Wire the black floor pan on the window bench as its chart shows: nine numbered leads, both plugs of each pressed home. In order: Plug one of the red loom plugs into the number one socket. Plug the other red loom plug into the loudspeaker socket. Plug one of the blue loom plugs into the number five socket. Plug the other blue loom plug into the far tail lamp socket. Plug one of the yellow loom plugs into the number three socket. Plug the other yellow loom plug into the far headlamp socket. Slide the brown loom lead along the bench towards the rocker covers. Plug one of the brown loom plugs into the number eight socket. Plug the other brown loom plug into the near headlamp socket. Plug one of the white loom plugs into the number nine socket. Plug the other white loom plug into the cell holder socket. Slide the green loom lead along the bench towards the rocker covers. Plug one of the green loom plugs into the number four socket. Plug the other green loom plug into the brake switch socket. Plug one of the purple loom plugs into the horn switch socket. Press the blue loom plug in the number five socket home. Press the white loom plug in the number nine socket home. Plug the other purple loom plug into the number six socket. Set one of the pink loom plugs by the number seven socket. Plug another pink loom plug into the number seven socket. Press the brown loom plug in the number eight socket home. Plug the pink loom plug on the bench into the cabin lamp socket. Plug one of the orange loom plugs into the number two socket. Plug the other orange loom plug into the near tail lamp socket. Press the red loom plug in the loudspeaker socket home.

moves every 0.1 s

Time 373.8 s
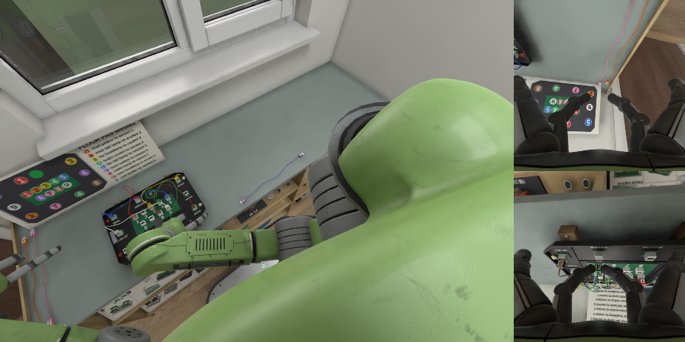C560 R434667294480588543416507446126t518402631i518604628m482509645r482486646e523619274 L346644258463587534432500427126t518598631i518396628m482479646r482522646e433631221

R502504500
R501504500
R501504499
R501504499
hold
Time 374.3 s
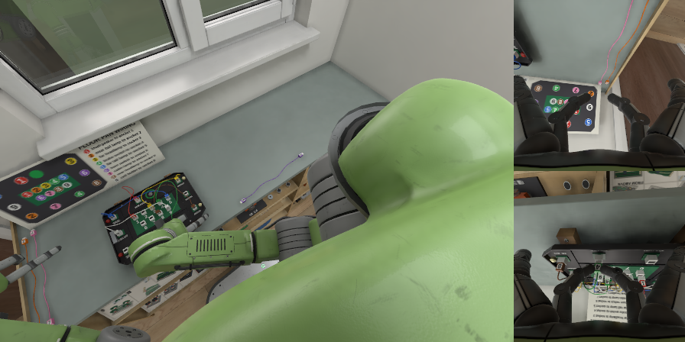C560 R434669294480588543416507446126t518402631i518604628m482508644r482485646e523620274 L346644258463587534432500427126t518598631i518396628m482479646r482522646e433631221

hold
hold
R501503500
R501504500
R501504500
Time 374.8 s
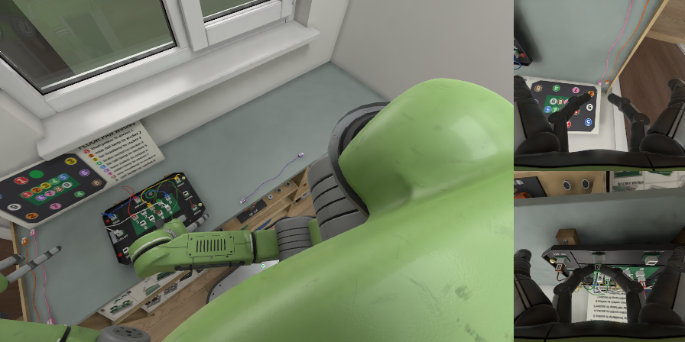C560 R434669294480588543416507446126t518402631i518604628m482508644r482485646e523620274 L346644258463587534432500427126t518598631i518396628m482479646r482522646e433631221

R502505500
hold
hold
hold
R501502500
R501501500500500500500
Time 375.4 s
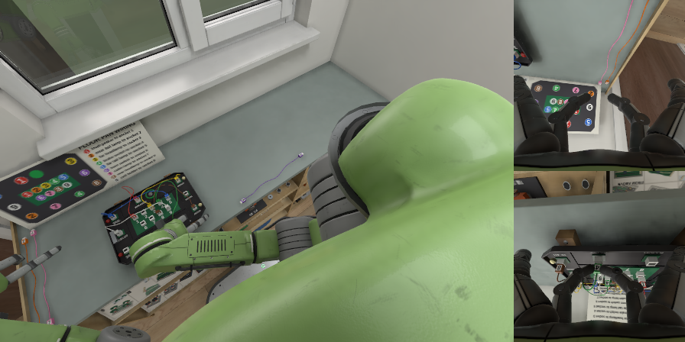C560 R434670294480588543416507446126t518402631i518604628m482507643r482485646e523620274 L346644258463587534432500427126t518598631i518396628m482479646r482522646e433631221

hold
hold
Rm500506501r500496500
Rm500511502r500493500
Rm500512502r500490500
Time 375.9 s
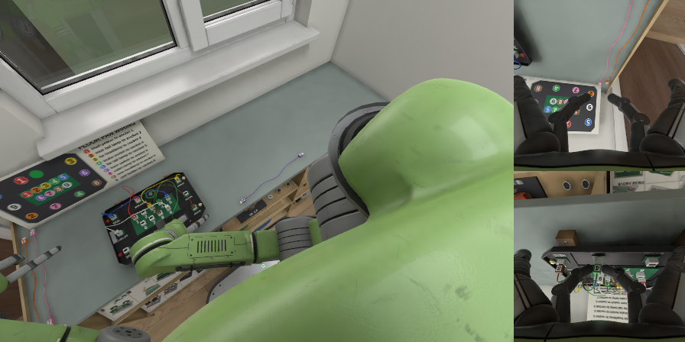C560 R434670294480588543416507446126t518402631i518604628m482513644r482481646e523620274 L346644258463587534432500427126t518598631i518396628m482479646r482522646e433631221

Rm500509502r500493500
Rm500499501r500499500
Rm500495501r500504500
Rm500493501
hold
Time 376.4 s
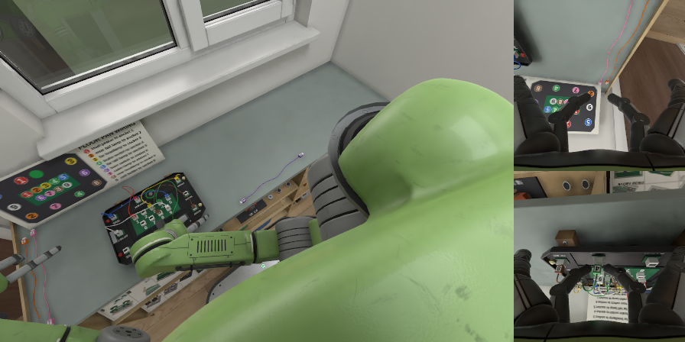C560 R434670294480588543416507446126t518402631i518604628m482513647r482479647e523620274 L346644258463587534432500427126t518598631i518396628m482479646r482522646e433631221

hold
hold
R501497500
R501495501
R501492501
R501492501499499501500
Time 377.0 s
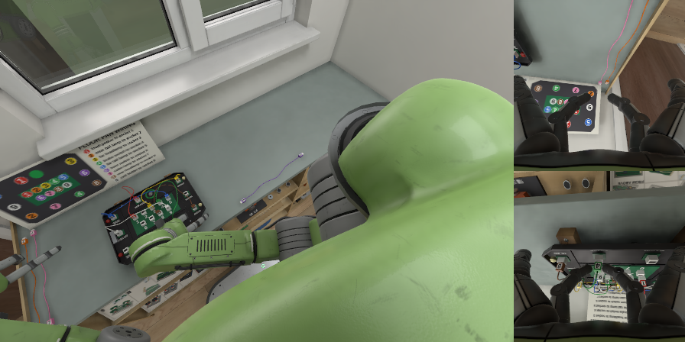C560 R434668294480588543416507446126t518402631i518604628m482511647r482480646e523620274 L346644258463587534432500427126t518598631i518396628m482479646r482522646e433631221

R501493502498496504500
R502495504497494506500
R502497503497496504500
hold
hold
